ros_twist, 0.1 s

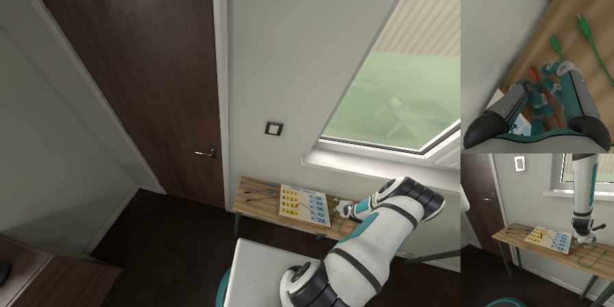R 604 -391 52, 59 -26 -77, -70 31 -64, 27, tips 0 28 100, 23 -8 147, 11 15 147, -11 15 146, -24 -8 147. Base. Camera 19 204 1017, 65 17 -74, 25 -97 0

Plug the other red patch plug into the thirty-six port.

twist: {linear: {x: 0.054, y: 0.016, z: -0.021}, angular: {x: 0.00, y: 0.00, z: 0.00}}
gripper: {position: 0.027}
thumb: {thumb_x: 0.000, thumb_y: 0.000, thumb_z: 0.000}
index: {index_x: 0.000, index_y: 0.000, index_z: 0.000}
middle: {middle_x: 0.000, middle_y: 0.000, middle_z: 0.000}
ring: {ring_x: 0.000, ring_y: 0.000, ring_z: 0.000}
little: {little_x: 0.000, little_y: 0.000, little_z: 0.000}
cmd_vel: {linear: {x: 0.000, y: 0.000}, angular: {z: 0.00}}
